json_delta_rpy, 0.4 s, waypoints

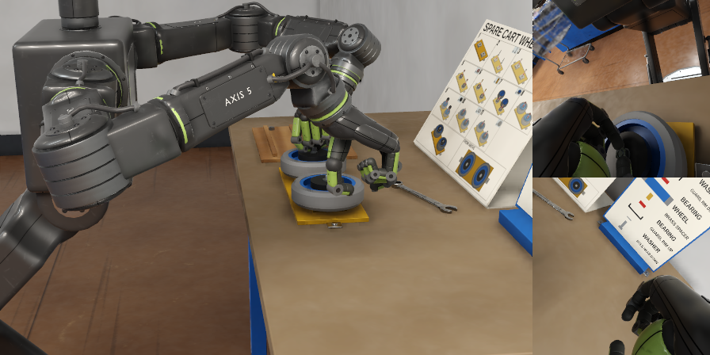R 426 -365 120, 0 0 -100, 96 27 0, 13, tips 18 27 107, 17 67 107, 7 43 74, -10 40 66, -22 39 59. L 426 99 46, -1 0 -100, 81 59 -1, 3, tips 18 -34 106, 19 -57 108, 6 -45 63, -10 -42 56, -22 -42 51. Base. Camera 200 -1458 508, 8 95 -31, 100 -9 -2

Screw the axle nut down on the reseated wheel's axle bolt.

{"right": {"position": {"x": -0.6, "y": -0.2, "z": -0.4}, "thumb": {"thumb_x": -0.6, "thumb_y": -0.3, "thumb_z": -0.7}, "index": {"index_x": -0.3, "index_y": 0.1, "index_z": 0.0}, "middle": {"middle_x": 0.0, "middle_y": 0.2, "middle_z": 0.0}, "ring": {"ring_x": 0.0, "ring_y": 0.0, "ring_z": 0.1}, "little": {"little_x": 0.3, "little_y": 0.2, "little_z": 0.2}}, "left": {"position": {"x": -2.6, "y": 0.8, "z": -0.2}, "rotation": {"roll": 0.5, "pitch": -0.4, "yaw": -51.0}, "grip": 0.00, "thumb": {"thumb_x": 0.1, "thumb_y": -4.7, "thumb_z": -2.6}, "index": {"index_x": 1.2, "index_y": 6.7, "index_z": -3.6}, "middle": {"middle_x": 0.0, "middle_y": 0.8, "middle_z": 0.6}, "ring": {"ring_x": -0.2, "ring_y": -0.2, "ring_z": -0.1}, "little": {"little_x": 0.4, "little_y": 0.0, "little_z": -0.1}}, "base": {"forward": -0.1, "left": 0.1, "turn_left": 0.0}}
